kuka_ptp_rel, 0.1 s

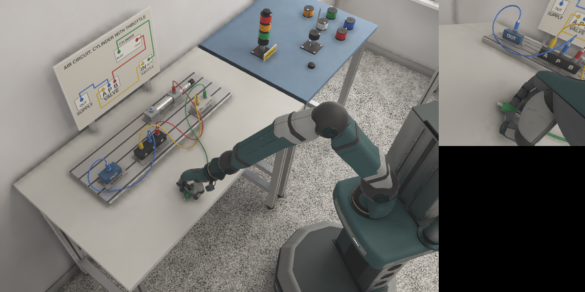R joints 25 32 107 -1 34, 629 -230 848, 29 24 -93, 62 -78 0, 1, tips 18 34 105, 19 57 107, 7 44 72. Torso joints 528. Base. Camera 748 518 2095, -18 -59 -79, -96 29 0

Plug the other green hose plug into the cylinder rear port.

GRIP(0.0)
SET_thumb({thumb_x -0.1, thumb_y 1.6, thumb_z -0.4})
SET_index({index_x 0.0, index_y -2.1, index_z -0.1})
SET_middle({middle_x 0.0, middle_y 0.1, middle_z -2.2})
